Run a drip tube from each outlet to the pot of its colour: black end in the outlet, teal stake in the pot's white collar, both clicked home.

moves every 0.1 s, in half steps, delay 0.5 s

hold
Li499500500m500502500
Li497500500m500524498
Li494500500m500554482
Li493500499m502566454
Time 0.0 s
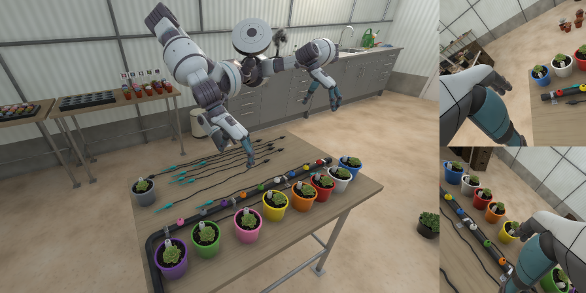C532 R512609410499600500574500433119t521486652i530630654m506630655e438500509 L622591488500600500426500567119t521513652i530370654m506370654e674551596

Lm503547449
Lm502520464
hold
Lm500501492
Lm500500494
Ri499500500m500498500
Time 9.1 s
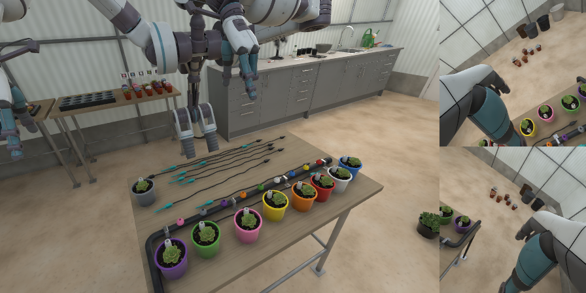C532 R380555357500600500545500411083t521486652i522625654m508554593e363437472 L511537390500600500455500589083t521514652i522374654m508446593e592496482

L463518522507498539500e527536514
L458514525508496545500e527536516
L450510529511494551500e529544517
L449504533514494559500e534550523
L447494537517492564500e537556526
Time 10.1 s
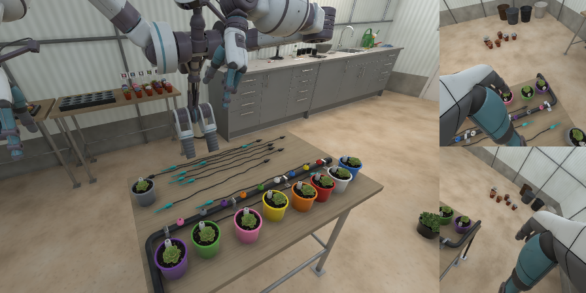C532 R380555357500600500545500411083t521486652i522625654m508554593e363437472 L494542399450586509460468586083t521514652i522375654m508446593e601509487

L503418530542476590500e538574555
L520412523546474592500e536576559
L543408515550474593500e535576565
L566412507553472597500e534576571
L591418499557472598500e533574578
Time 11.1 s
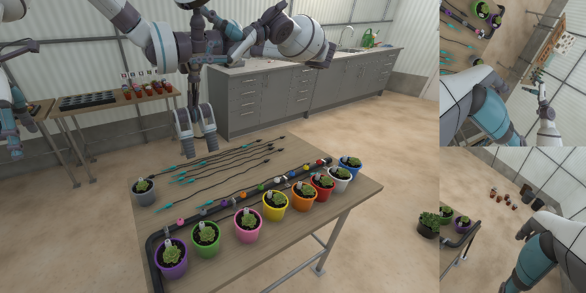C532 R380555357500600500545500411083t521486652i522625654m508554593e363437472 L488506413409461488532414539083t521514652i522375654m508446593e620540511

L659542491567474598500
L654552498565472599500
L641562507561472595500e507532578
L627566517556474592500
L612572526554474590500
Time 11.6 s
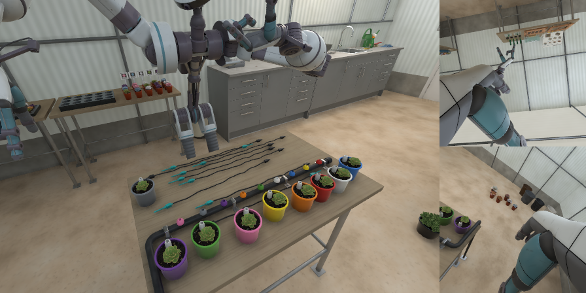C532 R381555357500600500545500411083t521486652i522625654m508554593e363437472 L523494408469429437587451512083t521514652i522375654m508446593e627554532

L599576534551472587500
L585582545549472585500
L574586554546470579500
L559588563545468576500
L548586569545468572500
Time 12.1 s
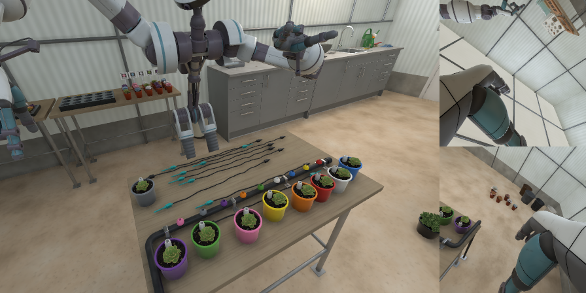C532 R381555357500600500545500411083t521486652i522625654m508554593e363437472 L562509406530476408594521525083t521514652i522375654m508446593e631562553

L537584575542466566500e502492546
L528580581541466560500e499494543
L518576582540466554500e498494539
L512566583537466549500e500488536
L506560582536468543500e502488534
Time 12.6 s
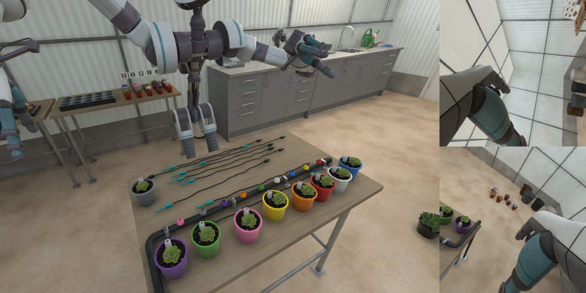C532 R381555357500600500545500411083t521486652i522625654m508554593e363437472 L584532418544543421553558561083t521514652i522375654m508446593e632562568

L502556583533468539500e499488529
L499544579532470533500e500488526
L498540575529472528500e497488521
L497534569526474524500e499490518
L497528563524476520500e499492516
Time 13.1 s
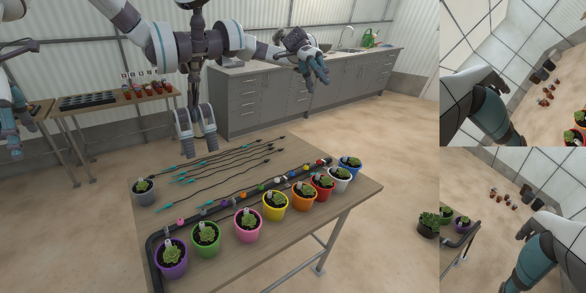C532 R381555357500600500545500411083t521486652i522625654m508554593e362437472 L590553439528584454503547588083t521514652i522375654m508446593e632560580

L495524556523480516500
L496518547518484513500
L494516539516486510500
L497510533513488508500
L498506523509492505500e498504498
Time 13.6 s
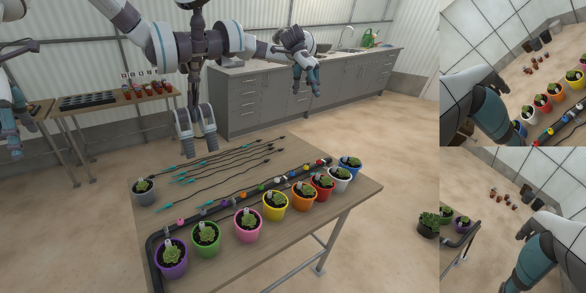C532 R381555357500600500545500411083t521486652i522625654m508554593e363437472 L589566460511598482471521593083t521514652i522375654m508446593e632556588

L500504512505496503500
hold
L500500500502500500500
hold
L500500500
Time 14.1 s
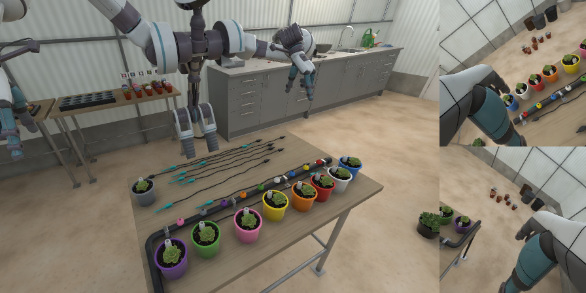C532 R380555357500600500545500411083t521486652i522625654m508554593e363437472 L588571472501600497456503590083t521514652i522375654m508446593e632554592

hold
hold
R502500500
R504502497498500498500
R505506495495502497500
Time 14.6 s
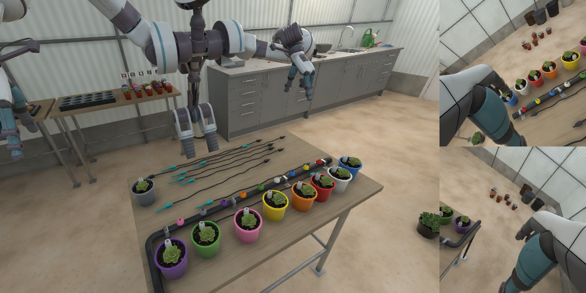C532 R381555357500600500545500411083t521486652i522625654m508554593e363437472 L588571474500600500454500589083t521514652i522375654m508446593e632555592

R507510493493502495500
R509512492491502493500
R511514492488502492500e463524506
R514514489486504490500
R518516487486506490500
R520516486486508490500
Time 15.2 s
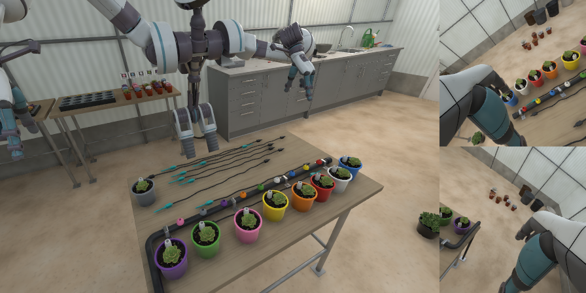C532 R381555356501600498545498411083t521486652i522625654m508554593e361438472 L588571474500600500454500589083t521514652i522375654m508446593e632555592

R522518488486508488500
R525520490484510489500
R527520489484510489500
R531520491486512490500
R535522494488512490500e441570502
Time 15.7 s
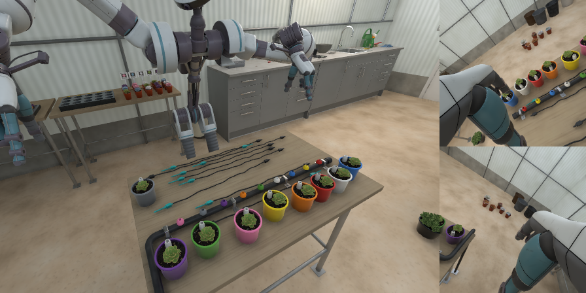C532 R385558353507599488541486410083t521486652i522625654m508554593e352445473 L588571474500600500454500589083t521514652i522375654m508446593e632555592

R538522498488514490500
R541526503492514491500e437590500
R544522507495514493500e445588497
R549522512497512492500e452590492
R554522517499512494500e456594491
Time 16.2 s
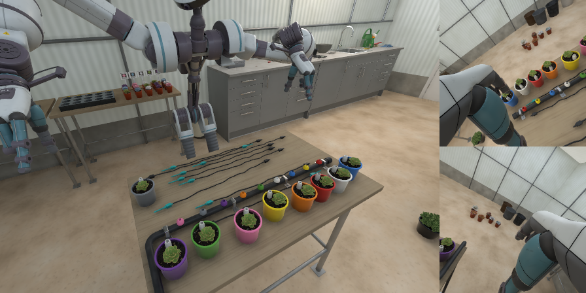C532 R391563350515596475532472410083t521486652i522625654m508554593e339457474 L588571474500600500454500589083t521514652i522375654m508446593e632555592

R557522523501510496500e463598486
R562522530506508497500e471598483
R565518536508506499500e475598482
R568520543511504502500e484600474
R569514549511502502500e491598473
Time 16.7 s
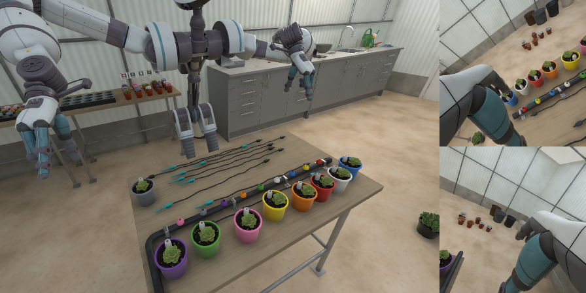C532 R402568350518593467518464409083t521486652i522625654m508554593e325478474 L588571474500600500454500589083t521514652i522375654m508446593e632555592

R570510553513498504500e495596472
R571510559515494506500e505594467
R569504561515492506500e510584466
R566502566515490508500e515582467
R562500567513488508500e519580466 Le500504498
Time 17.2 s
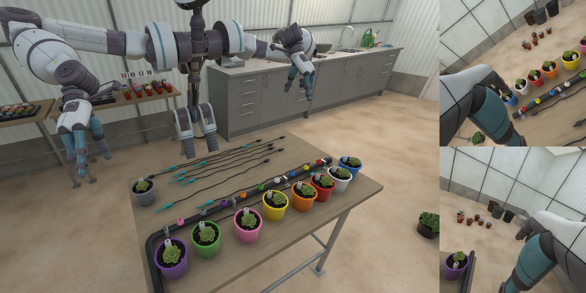C532 R417574358518594470511468406083t521486652i522625654m508554593e317503469 L588571474500600500454500589083t521514652i522375654m508446593e632555592

R556498568514484510500e523576466
R559490571512482510500e530572460
R555496574512482510500e534572460
R543492562510484509500e527558469
R536488559510482509500
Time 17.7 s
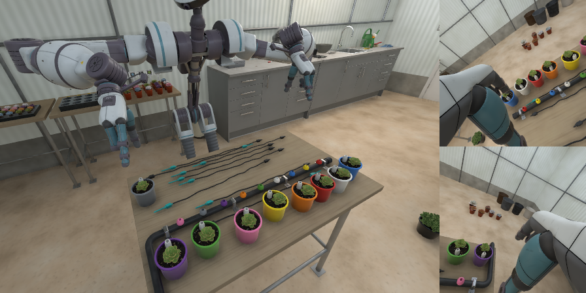C532 R435575373515597482516479403083t521486652i522625654m508554593e319525461 L588571474500600500454500589083t521514652i522375654m508446593e632555592

R529490554510484511500
R524490549508484509500
R519492541505486507500e523534480
R516492536503488508500
R513494530503490506500
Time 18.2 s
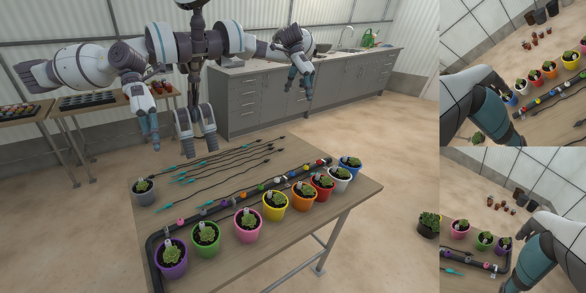C532 R447574390509599492530490405083t521486652i522625654m508554593e325542453 L588571474500600500454500589083t521514652i522375654m508446593e632555591

R510496521503492504500
R504498513503496504500
R501498508502498502500
hold
hold
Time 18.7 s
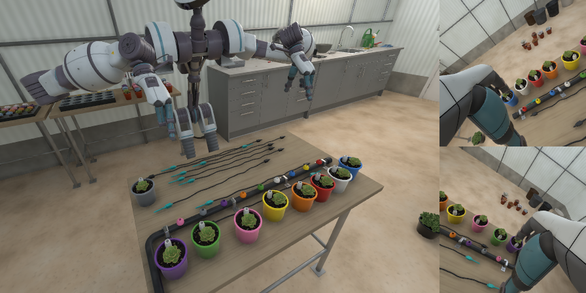C532 R453572402502600498542497409083t521486652i522625654m508554593e331551447 L588571474500600500454500589083t521514652i522375654m508446593e632555592

hold
R515516495498488500500t500502501i499497501 L493516483500510500500t500498501i500503501
R531532491494478503500t500505501i500494500 L488534465500522500500t500495501i500506500
R542544483492468503500t500509501i500491500 L483546446500532500500t500491501i500509500
R546542474490464502500t500511501i500491499 L483544438500536500500t500489501i500509499
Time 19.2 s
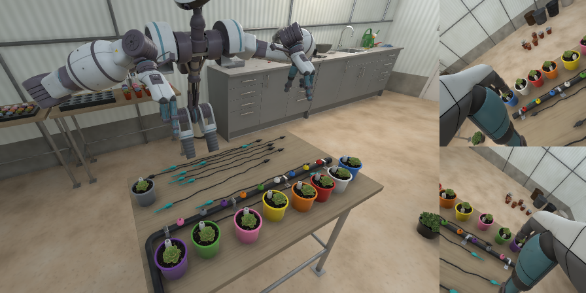C532 R454571405500600500546500411083t521486652i522625654m508554593e333552445 L588571474500600500454500589083t521514652i522375654m508446593e632555592

R550544473490462502500t500511501i500491500 L480546432498538500500t500489501i500509500
R553546475490462502500t500507499i500490500 L479548433498538500500t500493499i500510500
R557548476490462502500t500505499i500489496 L476550431498540500500t500495499i500511496
R563550475490462502500t500506499i501489490 L476552429498540502500t500494499i501511490
R569554476490462502500t500509500i502491486 L475556425498538502500t500491500i502510486
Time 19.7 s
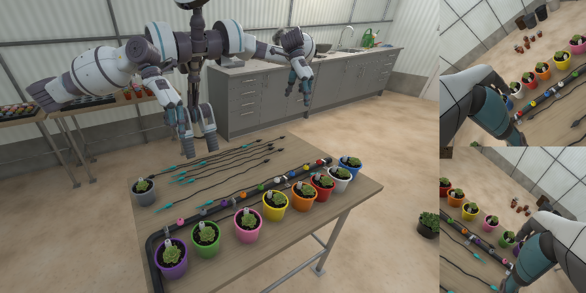C532 R459576404499600497557498418075t521490653i522618655m508554593e336557443 L586576468500600500466500594075t521510653i522382655m508446593e631560588

R574556479492462499500t500509498i503492485 L473560423498538500500t500491498i502508485
R578558481492462499500t501510492i502492491 L471564422498540500500t501490492i501503492
R580560482490462502500t502511484i501491496 L469566422498540500500t502489484i501503496
R582562484490462502500t502510482i500497499 L469568422498538500500t502490482i501504499
R582566484490462502500t501509488i501497500 L469570424498538500500t501491488
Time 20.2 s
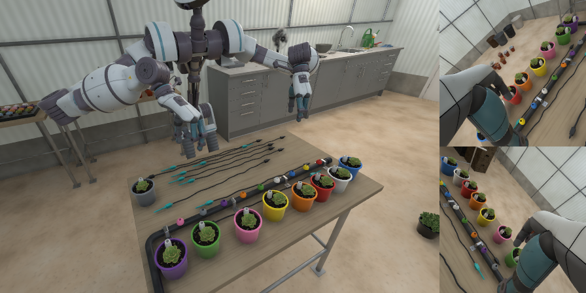C532 R473588396498599489581495441052t522505653i522600650m508554593e345568439 L580589451500600500500500600052t522495653i522400650m508446593e628573574

R580568482490462500500t500508495i500497500 L470572428498538500500t499498500i500504499
R574574483490462500500t500503501i500499500 L470574432498538500500t500490499i501512496m500500497
R568580484490462502500t500503500i501493497m500500498 L473576436498538500500t500501498i500499500m500500501
R562586485490462502500t500500499i500499500m500500501 L474576440498538500500t501500497m500500501
R557586486490462502500t500504499m500500501 L477578447498540500500t500502499
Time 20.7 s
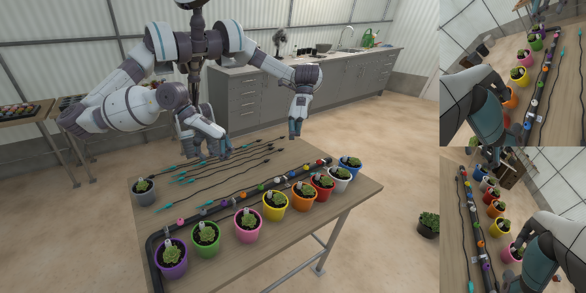C532 R492603391500598481596494472028t524522638i525587635m508554593e361581433 L572605431500600500534500594030t524478638i525409636m508446593e622585556

R549586488490462500500t501507497i501495499m500500499 L480576455498540500500
R535576490490462502500t502515495i503485494m500500496 L486570464500538500500
R523568494492464501500t500500501i500501500m500500501 L489562473500536498500
R512560498492466501500t499496502m500500502 L494558487500534498500
R502562500492472501500 L497560496498530500500e484508478
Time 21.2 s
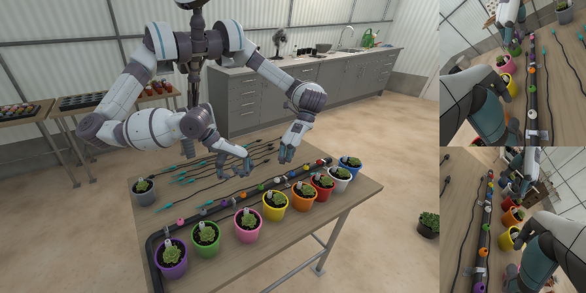C532 R511622386506596474600496506018t524529634i526582634m508554592e377590429 L565624414500600500563500577023t524473634i525413635m508446593e613593538

R498552500494482501500 L500554502500518500500
R498542502498492500500 L500542502500508500500
R500522500 L498522500
hold
R500498500
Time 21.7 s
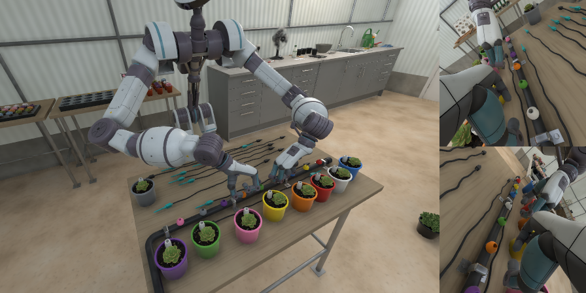C532 R520641384513595470593499537011t525535633i526580634m508554592e387595429 L561641406500600500585500552023t524472633i525411635m508446593e605597526

hold
hold
hold
R489492482t500498500i499502500 L501498504t500502500i499499500
R474486466t500497500i499503500 L499494506t500503500i499498500
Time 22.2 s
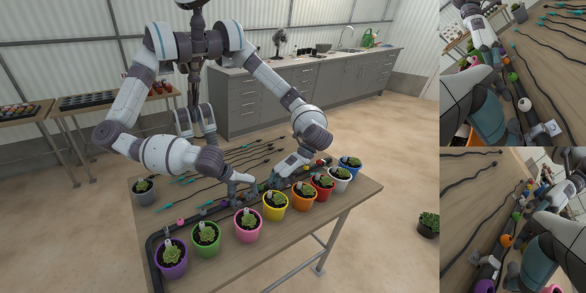C532 R519650383515594469589501545015t524533633i526583635m508554593e388597430 L561650406500600500589500545023t524472633i525411635m508446593e603599524

R452484455 L499492508
R437492464e457476499 L499494506
R431500475 L499496506i500499500
R439504490 L497496505
R455510499 L499500504
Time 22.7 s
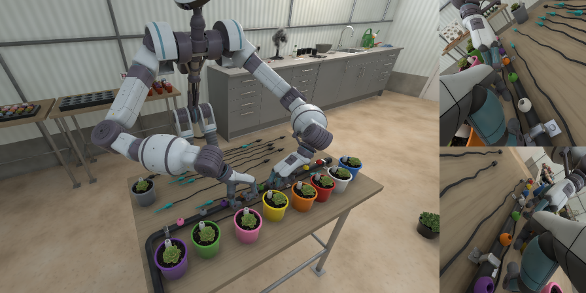C532 R518649382515594469589501545016t524532633i525584635m508554593e388597430 L561650406500600500589500545024t524473633i525410635m508446593e603599525

R470510503 L500504502
R486508502
hold
hold
hold
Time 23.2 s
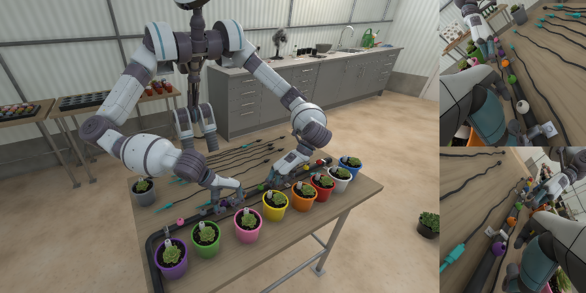C532 R503648375515594469589501545019t524530633i525586635m508554593e377592431 L560648408500600500589500545027t524475633i525409635m508446593e604598526

hold
R505506503 L500506498
R509510505 L500512498
R513514506 L500516498
R513514504 L500514498500500498500
R509520505 L500518498
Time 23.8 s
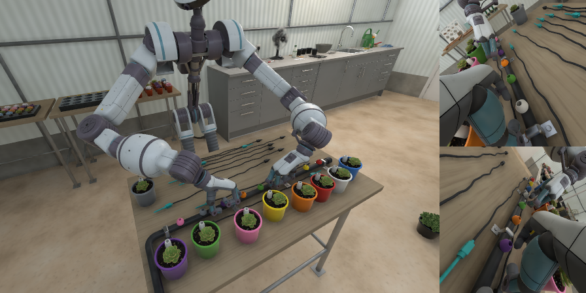C532 R501649376515594469589501545019t524530633i525586635m508554593e374592432 L560649408500600500589500545027t524475633i525408635m508446593e604599526

R502526502 L500526500
R500526500 L500528502
R500524498 L500526502
R500514500 L500516500
Ri500500501
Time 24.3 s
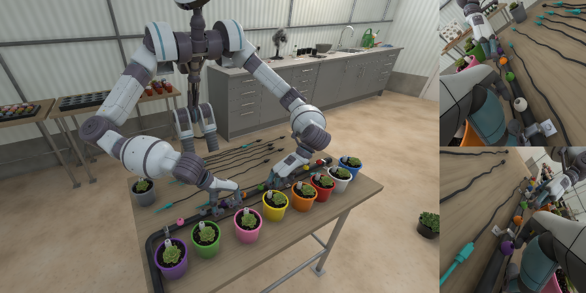C532 R503652377515594469589501545019t524530633i525586635m508554593e376593432 L560652407500600500589500545027t524475633i525408635m508446593e603599526

hold
hold
R503506493t500496500i499506502 L505502493t501499500i500501500
R507504483i499507502 L510502484500500502500t501495499i501505499m500500498
R512502474i499508503 L514502475t501491498i501509498m500501496
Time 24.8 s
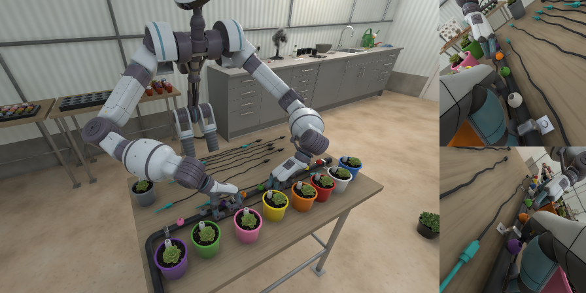C532 R503656377515594469589500545019t524530633i525585634m508554593e377596433 L560657408501600500589500545027t524475633i525409635m508446593e602601526

R517504469i499507503 L515500469t500501500i500500501m500500501
R517502471i499502500 L515500469
R512498476 L514494475i499494501
R508480485498504500500i500499500 L508476487495496495500
R505460493496506499500 L501456496488490490500i500499500
R504454501492514499500i500498500 L503454504481484485500
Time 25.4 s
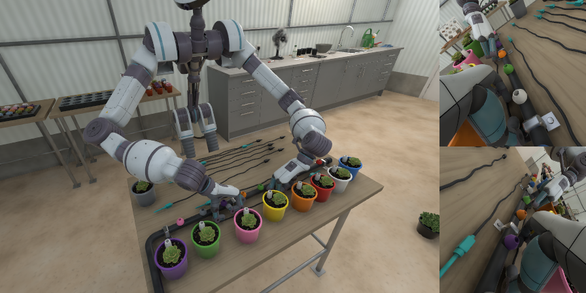C532 R504657374515594469589500545025t524527633i525591636m508554593e379596432 L562657404500600500589500545018t525469632i526415634m508446590e601601524

R508466509488522498500 L506470511479480481500
R512482508485528496500 L508486511476478480500e526502558
R511492504485528496500 L512490508474476480500
R508498501485528496500 L512496508474478480500
R506502499485528496500 L511498506474478480500
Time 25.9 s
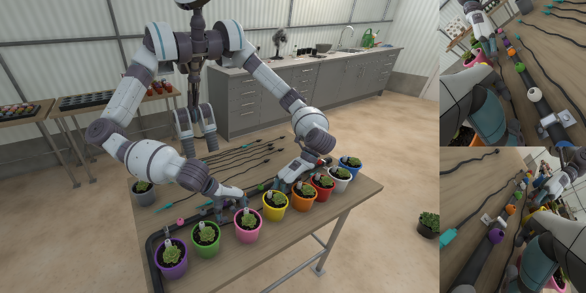C532 R507652369514593467591501542026t524526633i524591636m508554593e382595430 L564651400504600495587499549026t524474633i525409635m508446593e601599521

R504502497485528496500 L512496502474478478500
R506500497483528497500 L518496499476478478500
R508504497485526496500 L516502497476478480500
R506508499488524498500 L510508498479480481500
R504506497492514499500 L504506497486488486500
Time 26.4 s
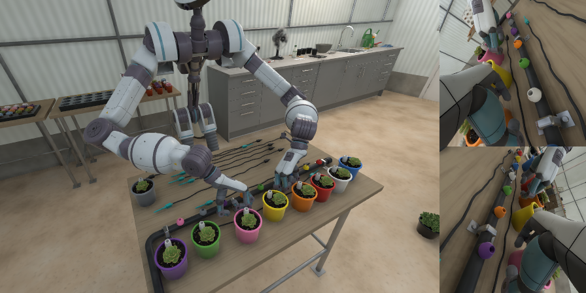C532 R509648369507588454598502519025t524526633i525590636m508554593e379596433 L568648401524594477576496565026t524474633i525410635m508446593e607600535

R502502500494506499500
hold
R500502500500500500500 L500504500500500500500
hold
hold
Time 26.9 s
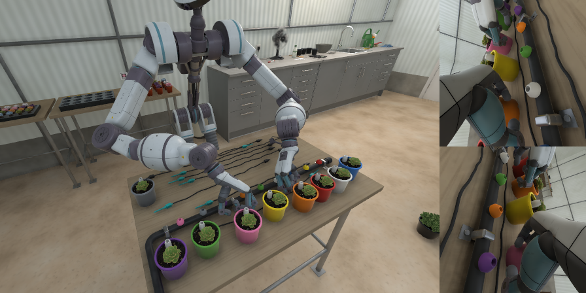C532 R510648369498583444600501497025t524526633i525590636m508554593e381605439 L572647401544583466562500579026t524474633i525410635m508446593e604607544

hold
hold
R500504500
hold
hold
